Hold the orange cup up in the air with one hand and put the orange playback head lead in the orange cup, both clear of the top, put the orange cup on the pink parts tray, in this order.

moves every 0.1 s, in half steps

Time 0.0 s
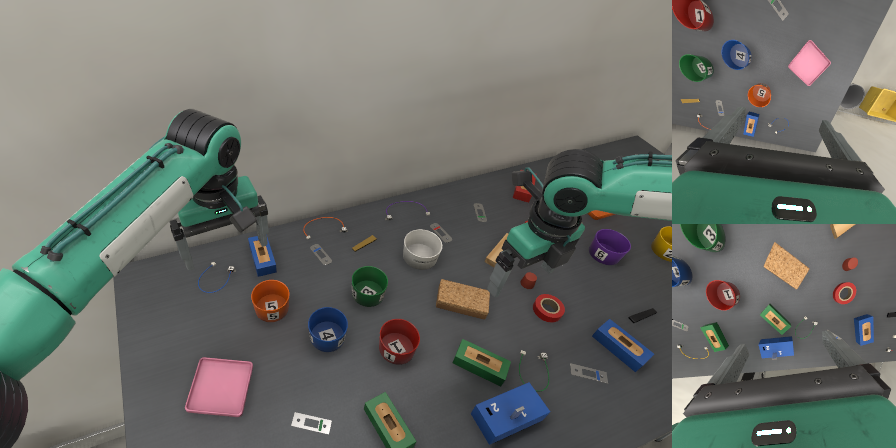C546 R583652370500600499590501543110e663576327 L461641374500600501410500457110e419598291

R498498497 L498498497
R501498497 L498498497
R506496501501502502500
R514496508503502505500
R522496512505504509500
R528496518508506509500e532528483
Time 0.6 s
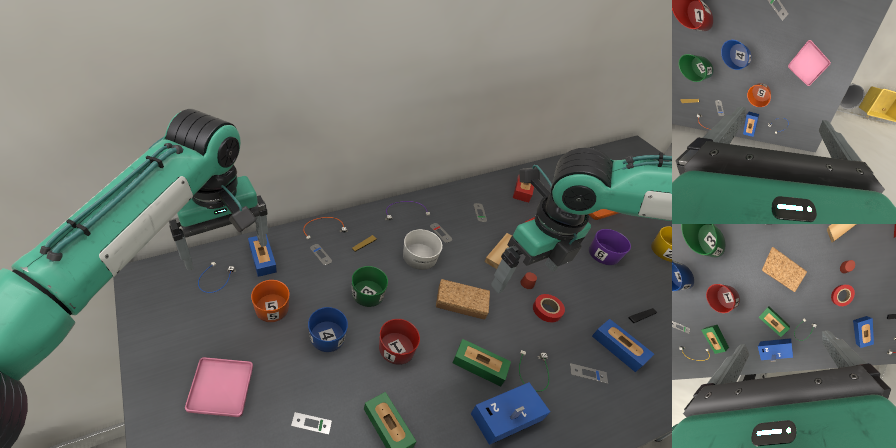C546 R586651372496600501591503541110e667579325 L461641374500600500410500457110e419598291

R533500524509506511500e539536479
R536502525509506515500e545554477
R536508527509506518500e550570479
R532514530510504520500e546584483
R525520529510502520500e541592487
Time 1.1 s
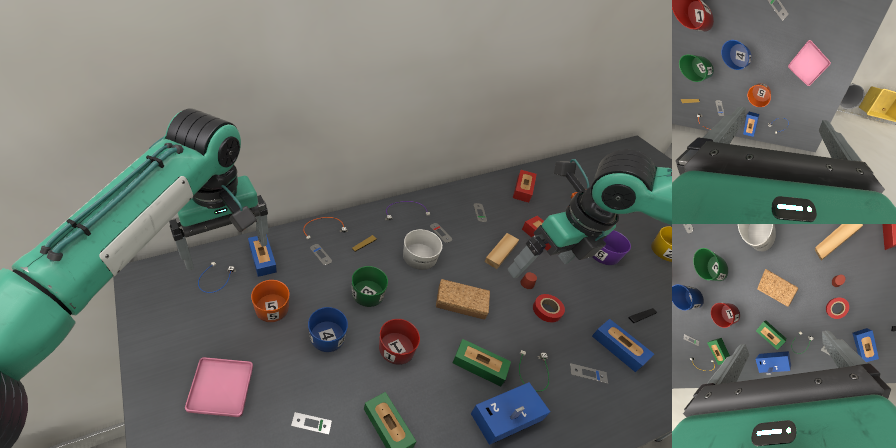C546 R595653380481598510592514537110e680597319 L461641374500600501410500457110e419598291

R512526528511500522500e533598492
R498530527511498522500e523602500
R482532528511496522500e510608513
R467532527510492520500
R454530524511490519500e485608533
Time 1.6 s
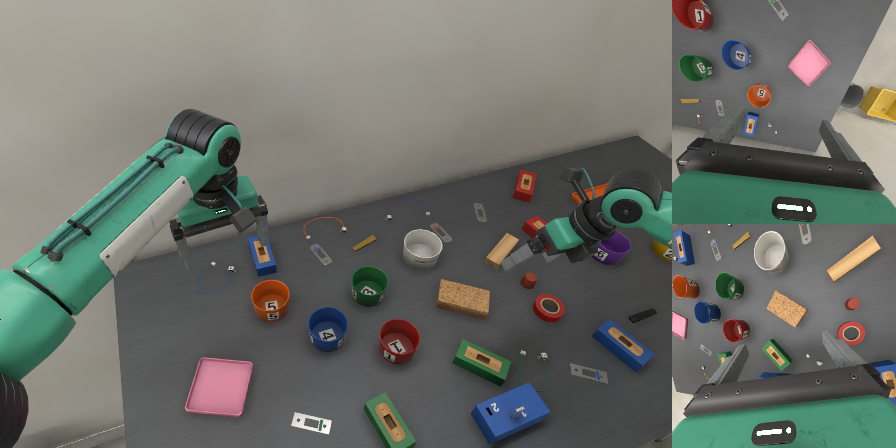C546 R593661389461590517586529543110e685626321 L461641374500600501410500457110e419598291

R443526521510488517500e475592536
R431514517512486516500e467588541
R422510515511484514500e460586546
R426506513510486513500e454566547
R431500510511486510500e456550543
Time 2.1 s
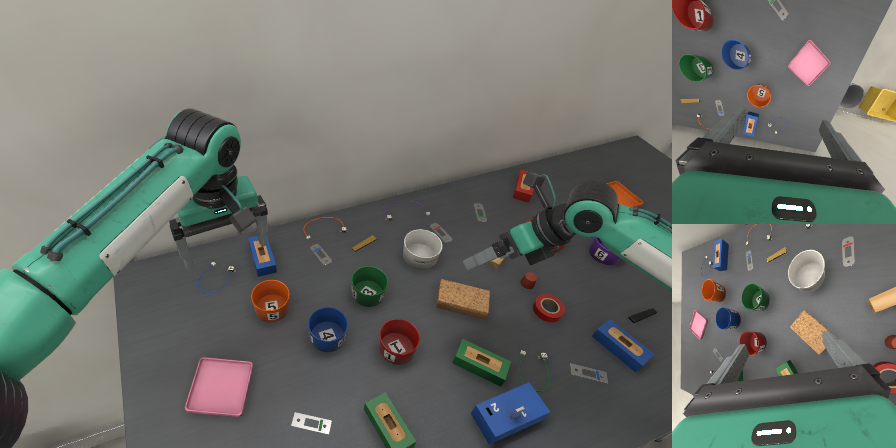C546 R575666394447582519575536556110e677646331 L461641374500600500410500457110e419598291

R439498504510488508500e461540536
R452496501508490505500e468532529
R467496499505494504500e475522520
R480496498e486514511
hold
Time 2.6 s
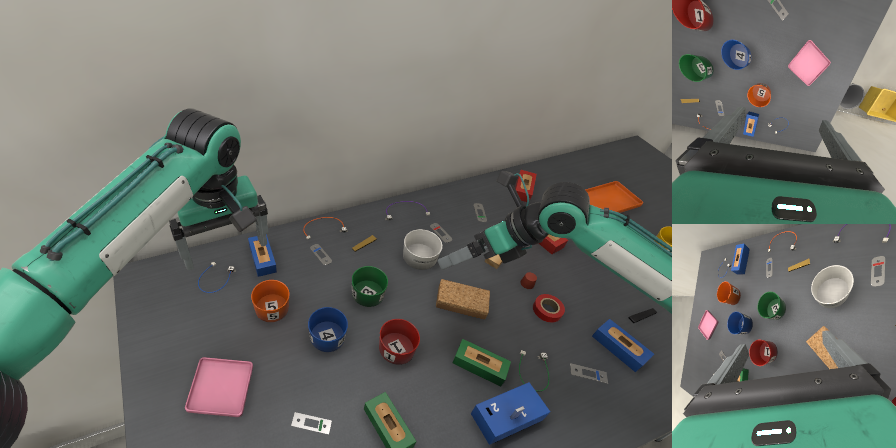C546 R563666396441579519569536563110e670653337 L461641374500600501410500457110e419598291

hold
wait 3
R500496496
hold
R500496496
hold
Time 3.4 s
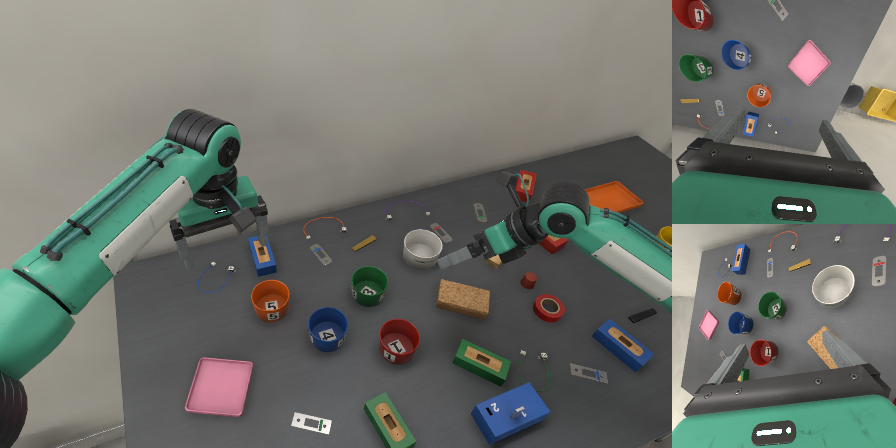C546 R563666395441579519569536563110e670653337 L461641374500600500410500457110e419598291

hold
R490500506502498499497 L503510501499490494500
R480502517503498498491 L507522507496482486500
R469506533505498497500 L507532512493476481500
R461508543505498497493 L510534513492474479500
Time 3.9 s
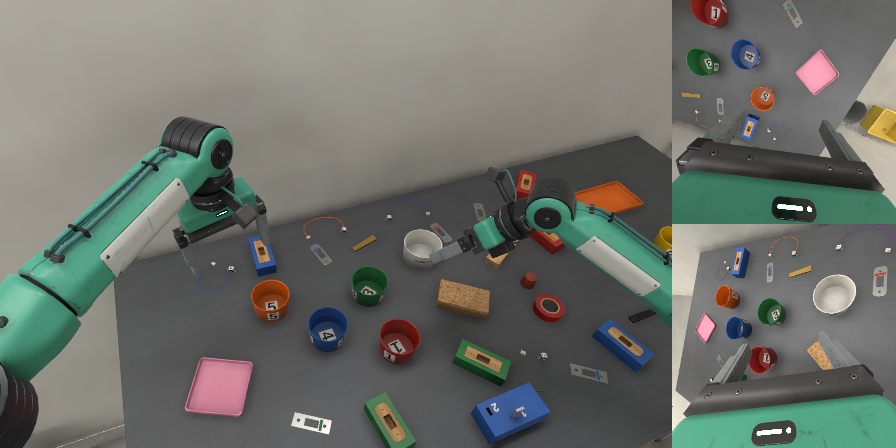C546 R559667401442579520568533565094e665657341 L462646377510599497417507445110e419602293

R453510550508496498500 L512532512494472478500
R449512555510496496492 L511530510494472478500
R448512557509496495500 L511530510494472478500
R447512558509496495493 L510530513494472478500
R448512560510496496500 L510530513492472479500
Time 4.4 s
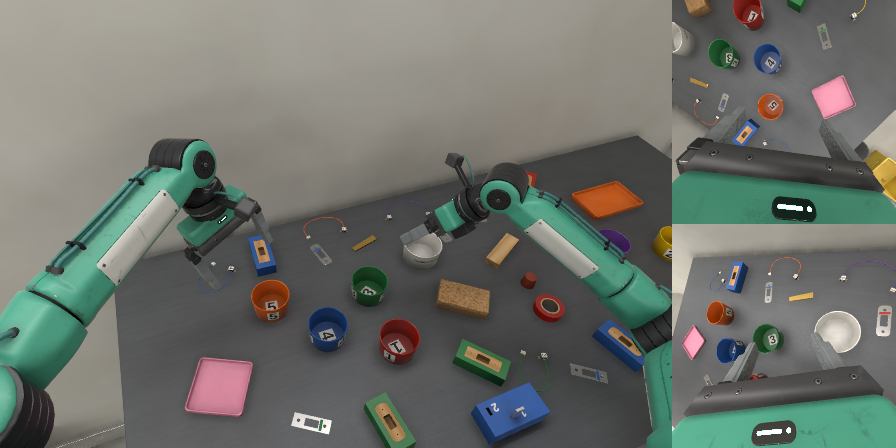C546 R545671416444580523566526570079e647664352 L465655381531595496437517425110e418612294

R448512560510498496492 L510528513494472478500
R448512560509498495500 L510530513494472478500e499534506
R447510558510496494493 L507530512494472478500e499532506
R447510558511496495500 L507528512494472478500e498534504
R447512558510496496492 L509530511494472478500
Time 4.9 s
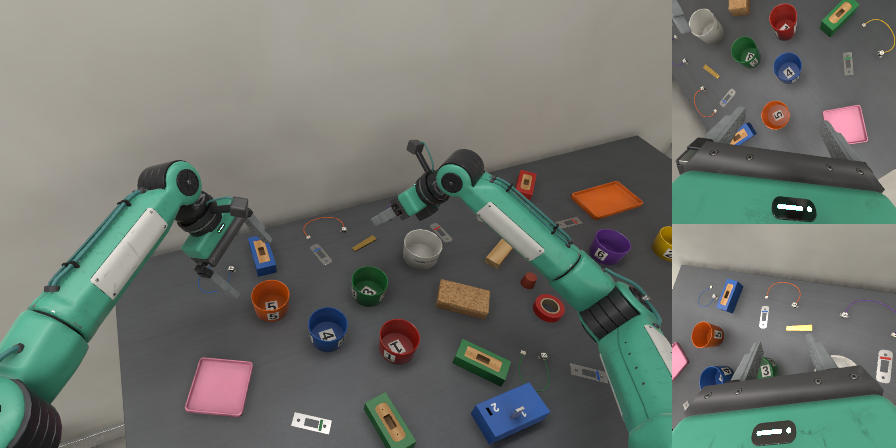C546 R531674433446580527565518574056e629665361 L468663385550587500462522410110e417620294

R449514559510498496500 L508530514494472478500
R449518559510498496492 L508530514492472479500
R452522555510496496500 L507532512492472479500
R456528550509496495495 L509532511494472478500
R463532544509498495500 L506532510494472478500
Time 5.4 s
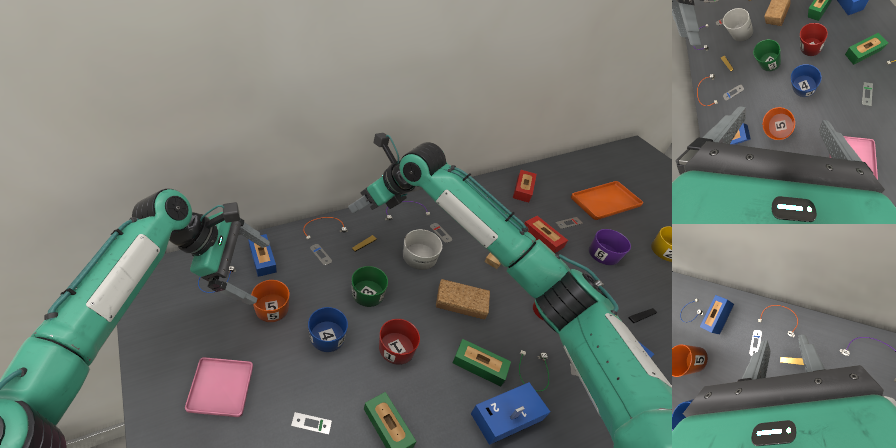C546 R518681449448580531562510578043e610663366 L470672389565575509491520402110e414631292

R468532536510498496495 L506532510494472478500
R474536530508498498500 L506532510494472478500
R477540528506498499495 L505534509494472478500e494538490
R480542524505498497500 L505534509494472478500
R480544521505498497495 L505534509492472479500
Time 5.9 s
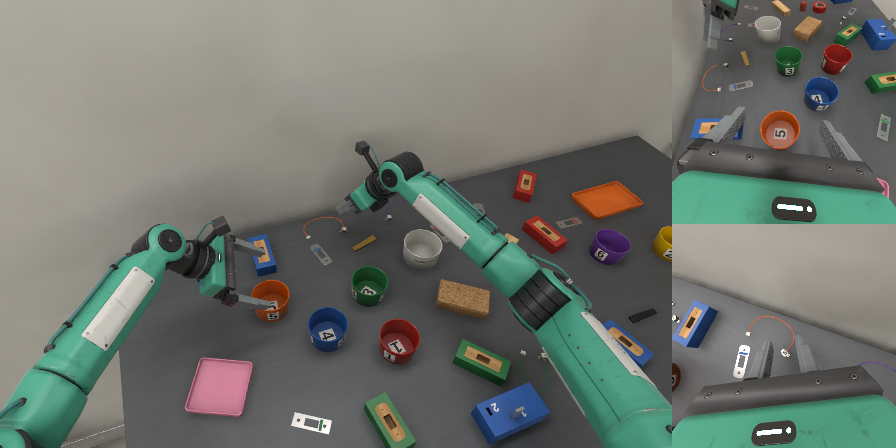C546 R511692457450580534561504579028e599664367 L472681393575562523520512403110e411641288

R482544520506498499500 L504534507492472479500
R485546518506498499500 L504534507494472478500
R488538515505498497500 L503534505495474480500
R490526511 L502528503495478484500
R495510503502500499500 L501516502496488490500
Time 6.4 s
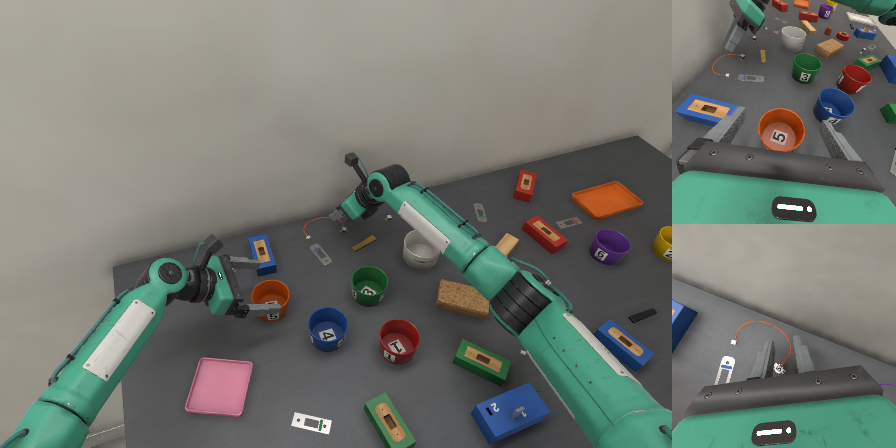C546 R507702462451579536559500580028e590665366 L472690395578551537543500410110e410652283

R499500498502500499497
hold
R501498497
hold
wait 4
R502496496 L501496494
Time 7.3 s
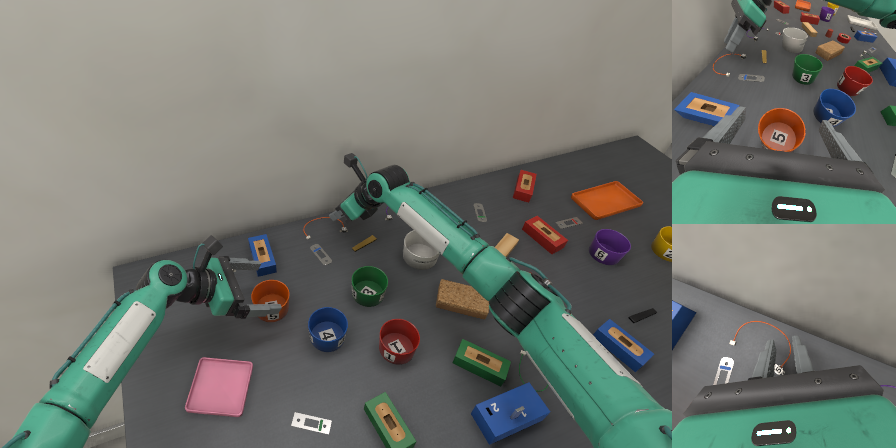C546 R507702462451579537559500581025e590665366 L472690395578550537543500410110e410653283

hold
hold
hold
R502498499501500502494
R500500500501498502500 L503500498
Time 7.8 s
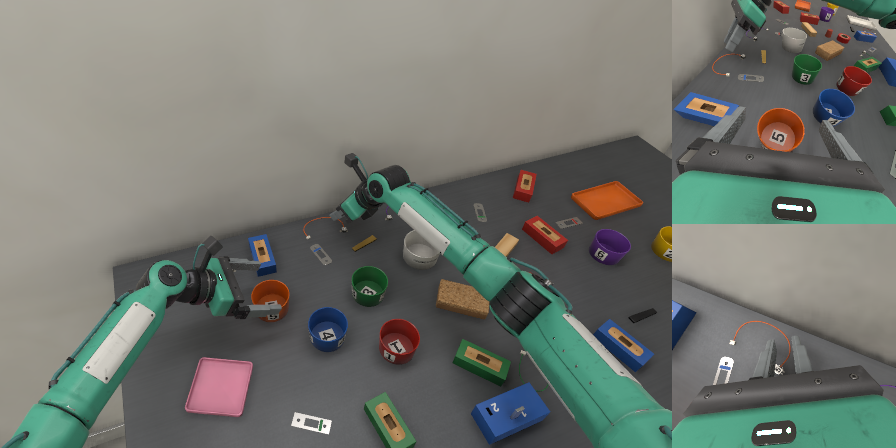C546 R507702462450579537559500581019e590665366 L472690395578550537543500410110e410653283

R498504504 L506502499
R496504505500496500500 L506506499
R495506503 L506506499
R498506504500496500500 L506506499
R498504504 L506504499
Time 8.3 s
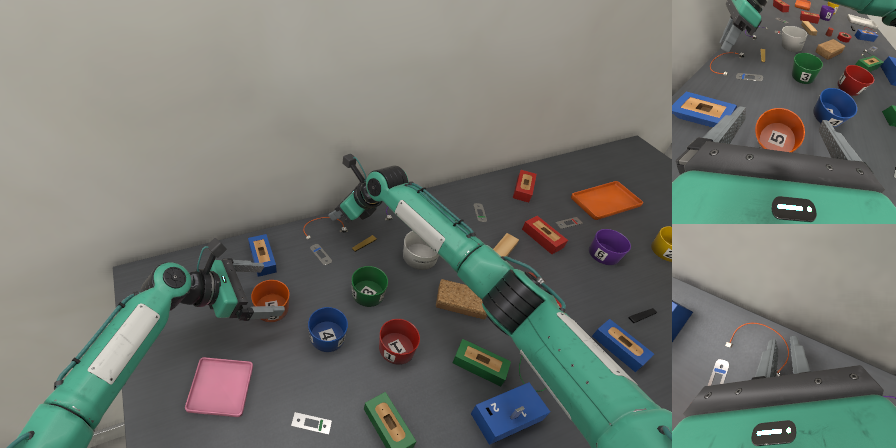C546 R506704464449579535556500583019e586664366 L474692395578550537543500410110e410654283

R498504504500496500500 L506504499
R497506502 L506504499
R498506501 L503504498
R501508497 L503502498
R501508494
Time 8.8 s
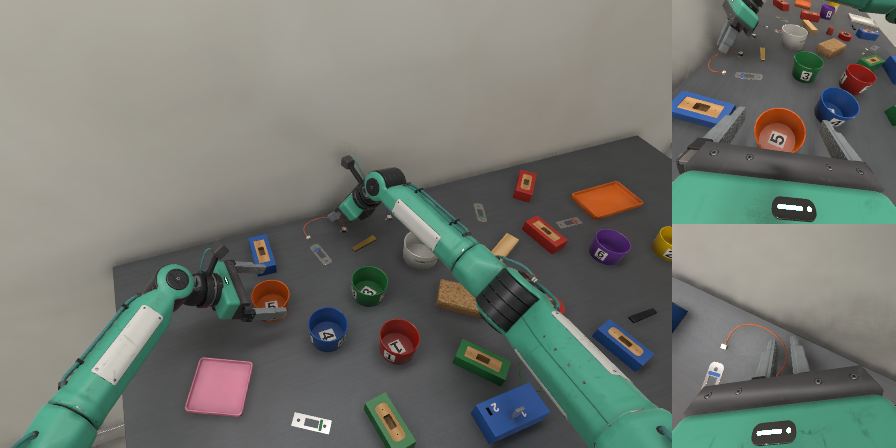C546 R505707465449579534555500583019e583663366 L475693395578550537543500410110e411654284

R501508494 L501500497
R501508497 L501502497
R501510497
R501498497 L500498500
L500498500
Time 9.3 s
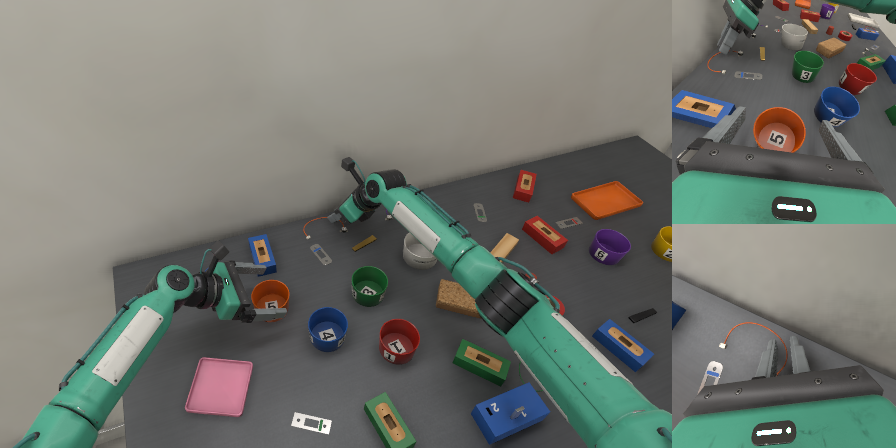C546 R505707465448579534555500583019e583664366 L475694395578550537543500410110e411655284

hold
hold
hold
hold
R501498497502500499481 L501512497
L501526497500500500492
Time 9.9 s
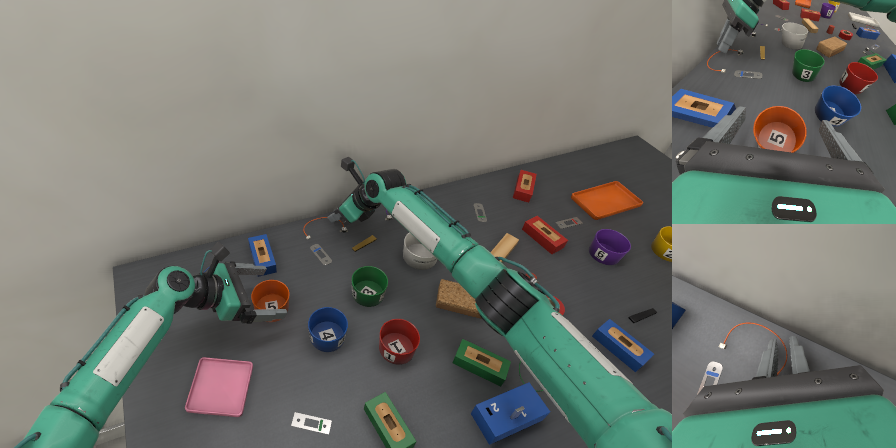C546 R505707465449579534555500583006e583664366 L475696395578550537543500410110e411655284

L501528497
L500520500500500500464
L502512499
L501504497
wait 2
L501502497501500502500
hold
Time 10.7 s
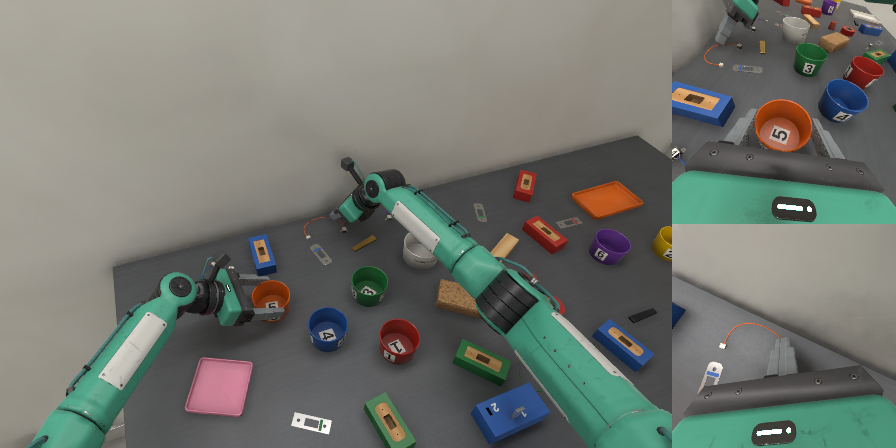C546 R505707465449579535555499583000e583664366 L475699395578550537543500410077e413658284

hold
R499482491 L501500497
R496464486 L501498497
R494448483497500499500 L501492497
R490438480 L501488497
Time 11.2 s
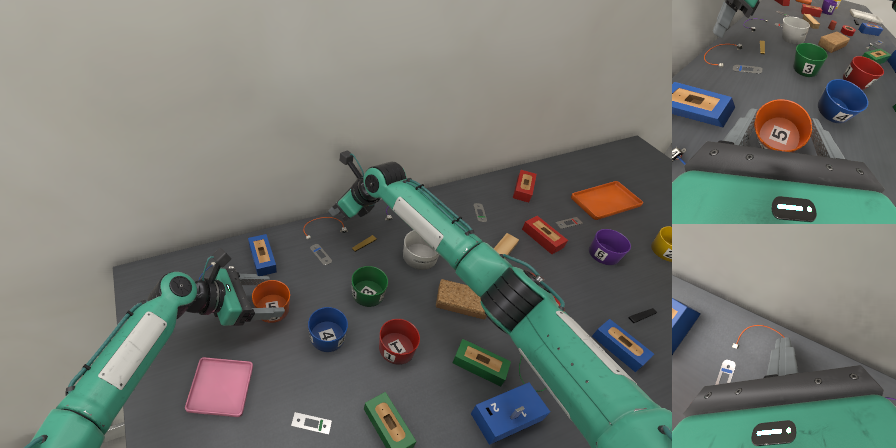C546 R504700462449579534555500583000e585663367 L475698395578550537543500410077e412658284

R486426478497500499500 L499482498
R483420473494498499500 L501482497
R482412471492498498500 L501478497
R481408469491500496500 L501476497
R478408464488500496500 L499474498
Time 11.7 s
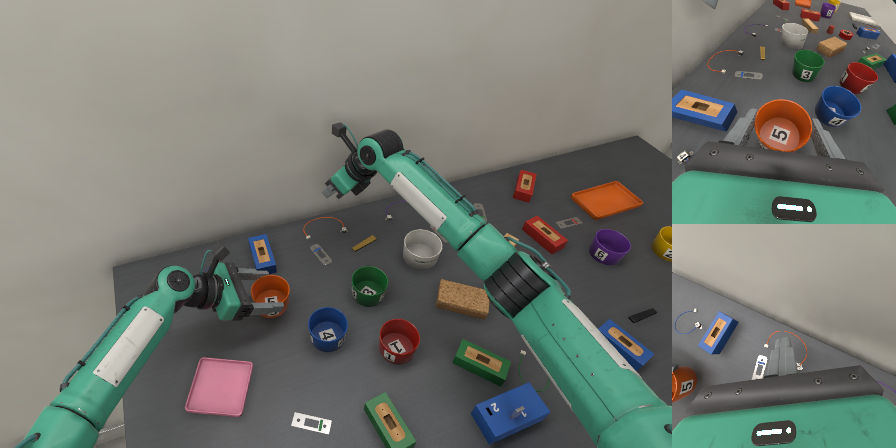C546 R499678455451582528555504583000e586656369 L475694395578550537543500410077e411656283

R478410460488498496500e474446511 L501476497
R476410454488498496500 L501476497
R478412448485498495500 L502476499
R479412443482498494500 L502474499
R480416440482498494500 L501474497e500482507
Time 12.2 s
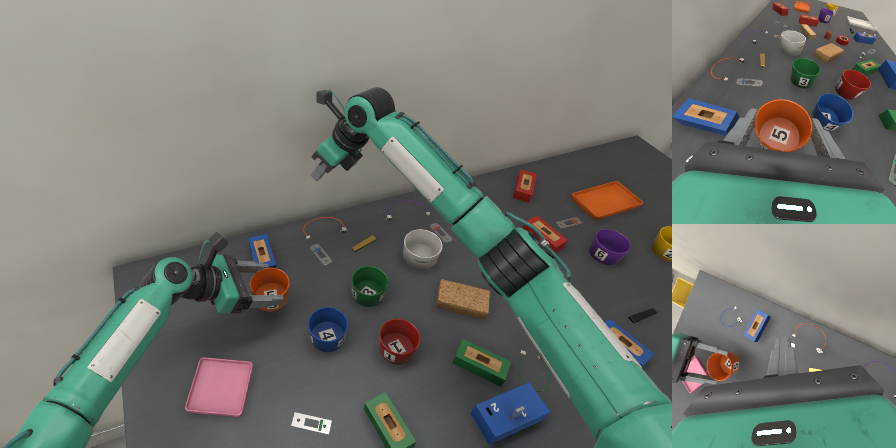C546 R493655442455588516554513583000e580643371 L475688395578550537543500410077e410653284

R475420433482498494500 L501474497e500482507
R475428429482498494500 L501474497
R474442427482498494500 L501474497
R473456425484498493500 L502476499
R473468421484498493500 L502478499
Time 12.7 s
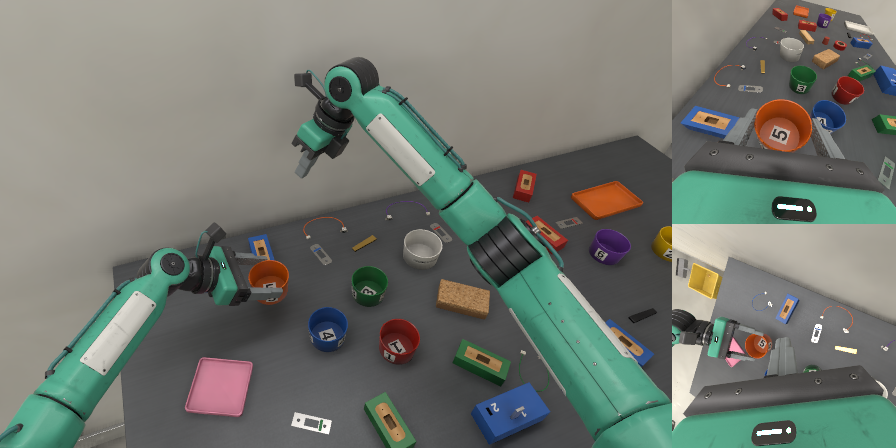C546 R486640423460592502553522582000e573635371 L475682395578550537543500410077e409648284

R470476417485498495500 L502478499
R470480417485498495500 L502478499
R470482417485498495500e477494493 L503480501
R471482419485498495500e485486495 L503484501
R474484422486498497500e493476500 L502486499
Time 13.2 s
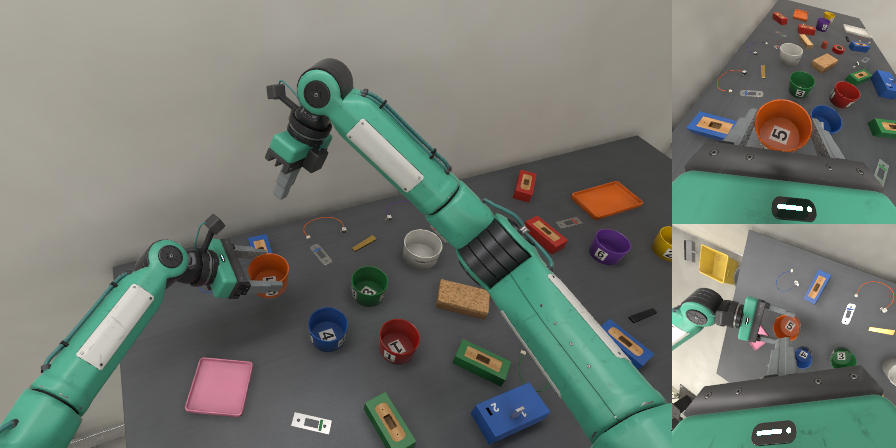C546 R478635402465593489553530579000e568633370 L475677396578550537543500410077e409646284

R478486434489498497500e496474500 L503488498
R484488451492500498500e492484498 L504490500
R493494474494500499500
hold
hold
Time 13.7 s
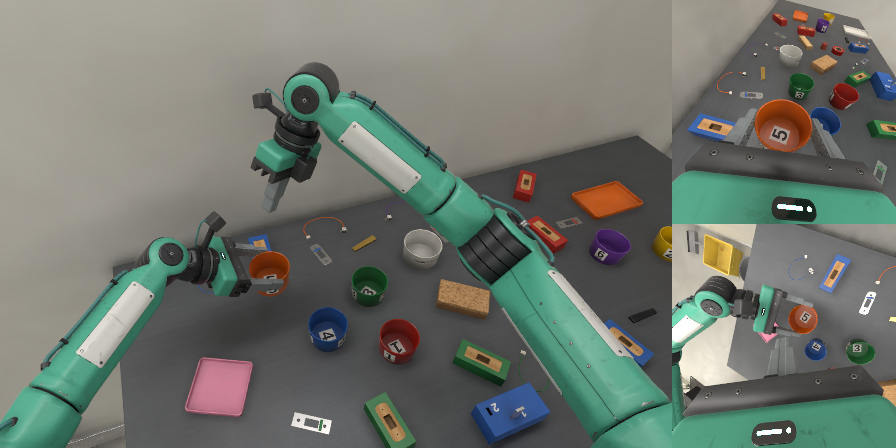C546 R475634394466593484554533578000e568630369 L475676396578550537543500410077e409645284

R501498497
R503498498500500500519 L501496497
R513508513502506499500
R524520532506512499500
R540534553510520496500
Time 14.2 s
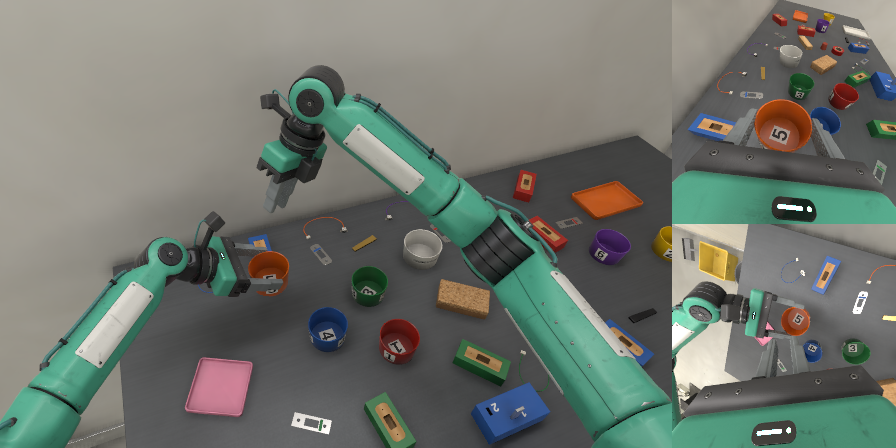C546 R478637398466594489559530575019e570631370 L475676396578550537543500410077e409645284

R552544569514526496500
R559550577516530495500
R561554580516532495500
R559556581516534495500
R556560580515534493500
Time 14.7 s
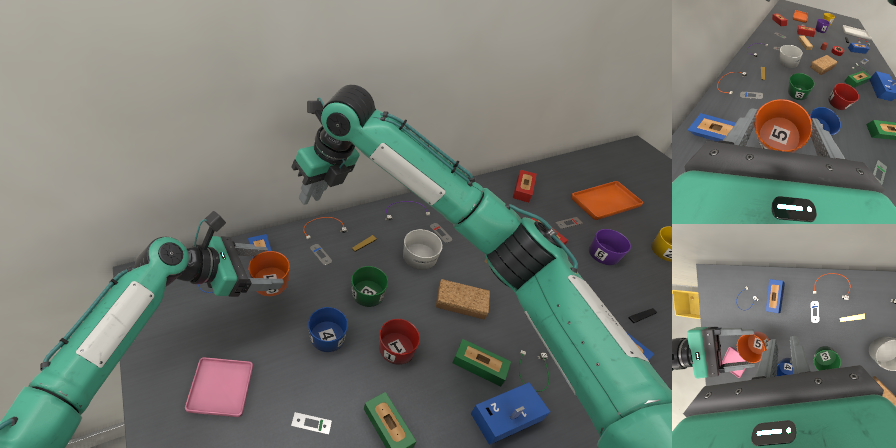C546 R493651420471595511579518558019e582638372 L475676396578550537543500410077e409645284

R551564576515532493500e529518501
R548572571517532494500
R543578567517534494500
R538582561516532495500
R533586557516532495500
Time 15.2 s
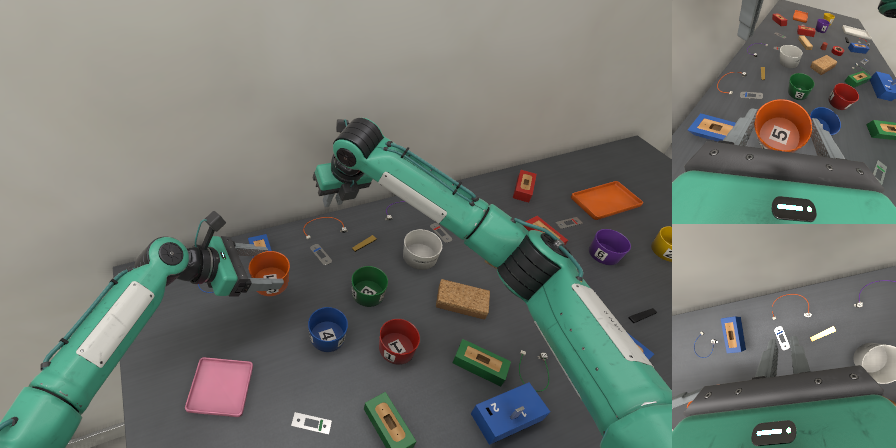C546 R504672439482593531594507533019e589645372 L475676396578550537543500410077e409645284

R529588555516530495500
R524588546513526494500
R521584539511522495500e483528492
R517576532510518496500e479524492
R515570524508514498500e479524492
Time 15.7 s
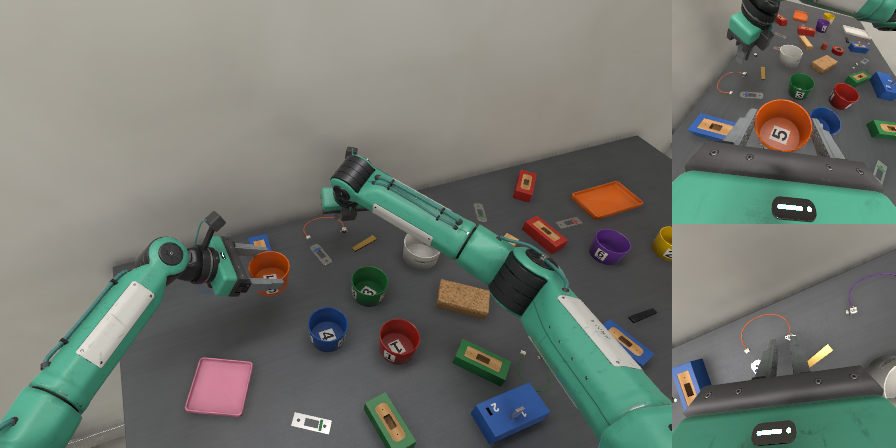C546 R510695451494590543599500512019e587653370 L475676396578550537543500410077e409645284

R509558518506510499500
R507546512504506500500
R505524504
R502506499
hold
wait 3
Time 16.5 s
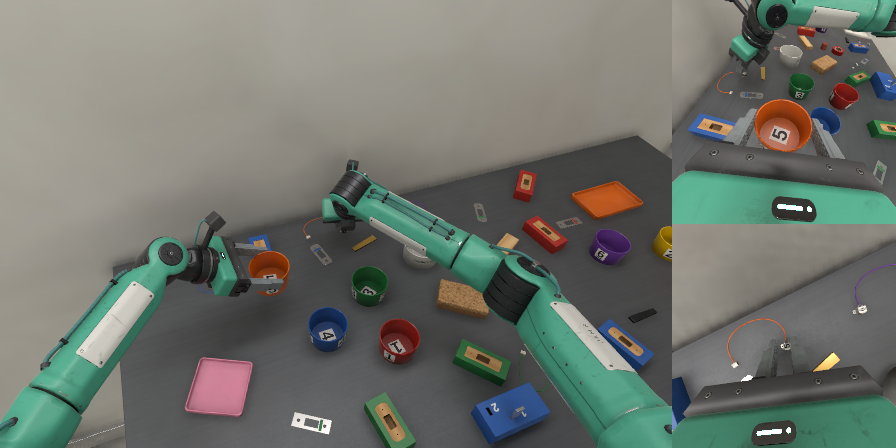C546 R511704454496589545600500508019e585657369 L475676396578550537543500410077e409645284

R502502496
R507506496
R507508496
R505508497
R501510497
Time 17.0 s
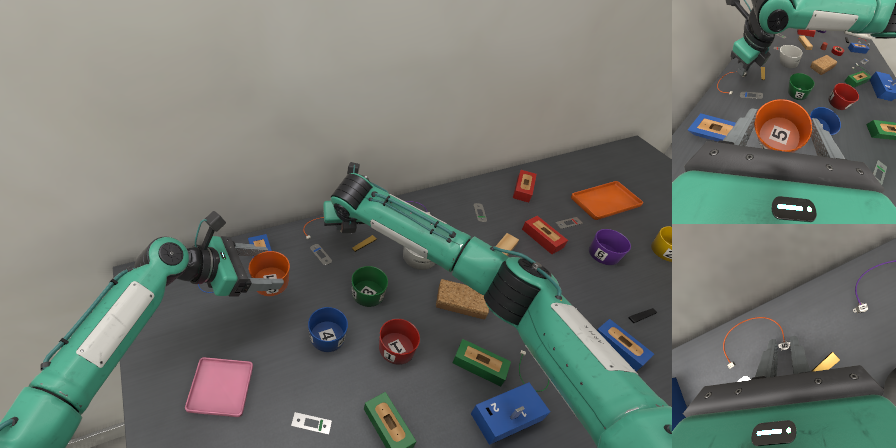C546 R512706454496589545600500508019e586658368 L475676396578550537543500410077e409645284

R501510497
R501508497
R501508497
R501508497
R501508497
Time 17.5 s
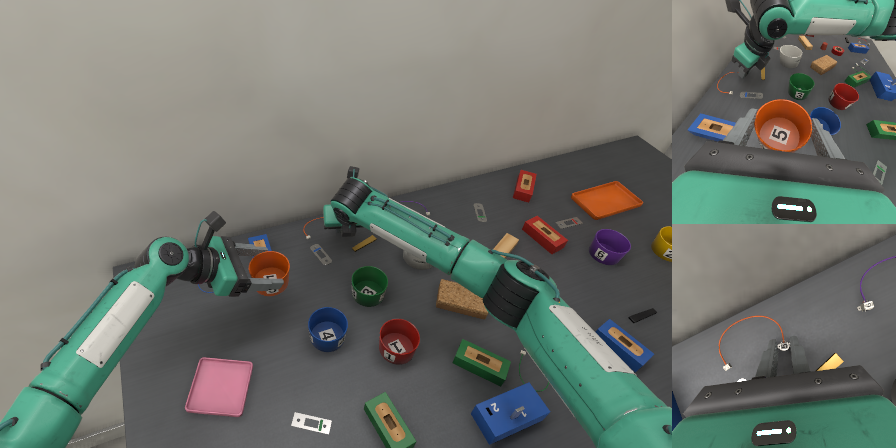C546 R512708454496589545600500508019e585659368 L475676396578550537543500410077e409645284

R501498497
hold
hold
hold
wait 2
R501498497500500500495
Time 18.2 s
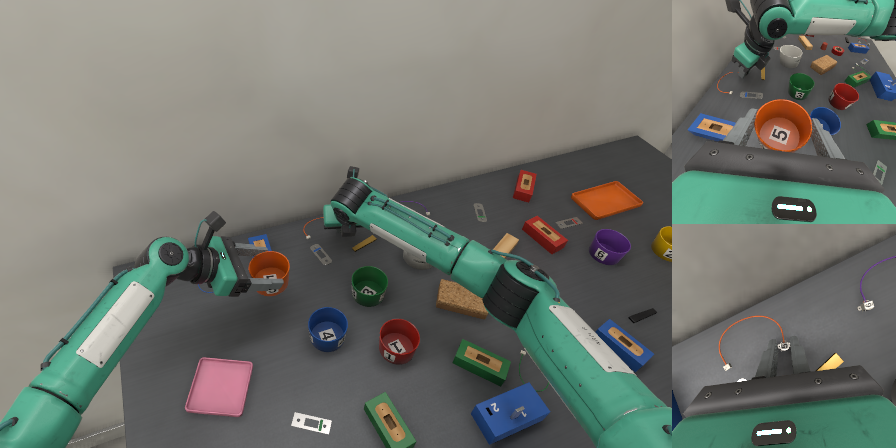C546 R512708454496589545600500508019e585659368 L475676396578550537543500410077e409645284

hold
R503498498500500500496
hold
R501498497502500499497
R501498497
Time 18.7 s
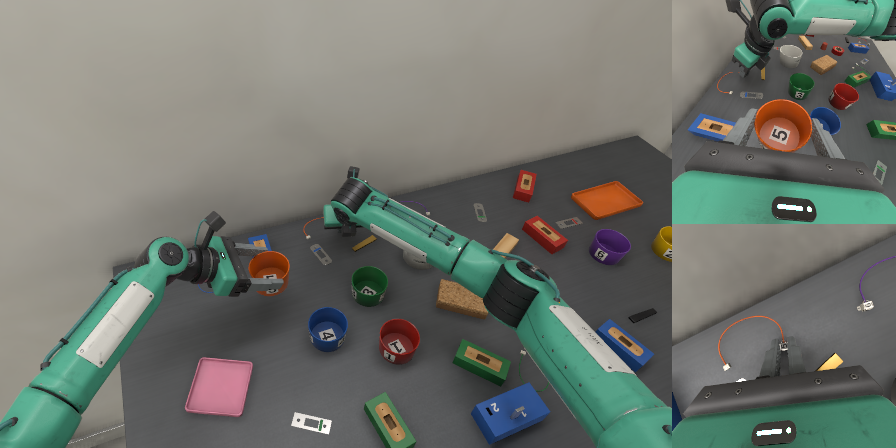C546 R512708454497589545600500508011e585660368 L475676396578550537543500410077e409645284

R501498497500500500500
R502498499500500500497
hold
hold
R498484497498502501500
R497470495
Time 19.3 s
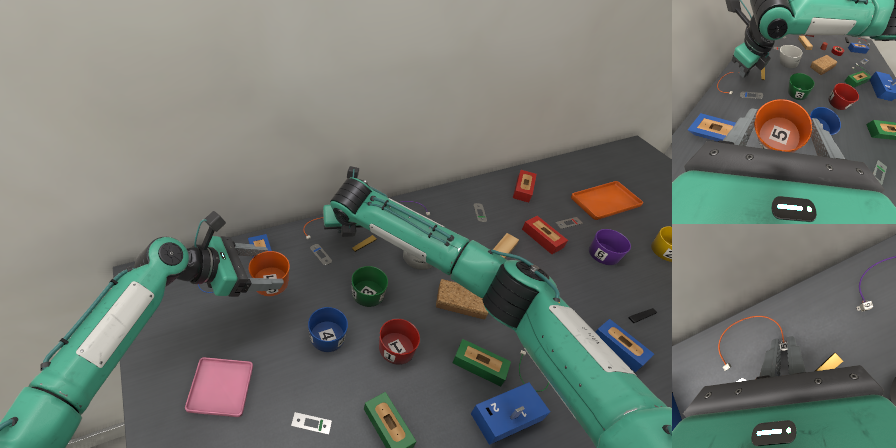C546 R512708454497589545600500508011e585659368 L475676396578550537543500410077e409645284

R491452494498500501500
R489440490497500502500
R484430489495500503500
R483424487493502504500
R479416485490502506500
